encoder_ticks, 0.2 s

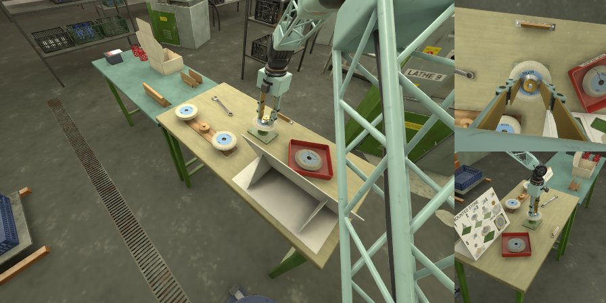R joints -45 50 79 0 51 -133, 685 647 115, 0 0 -100, -5 -100 0, 57. Torso joints 160. Camera 34 265 725, 45 45 -77, 71 -70 0
1540,2616,2944,2045,2634,540,57,160

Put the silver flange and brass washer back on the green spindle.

1539,2617,2943,2045,2634,541,69,160
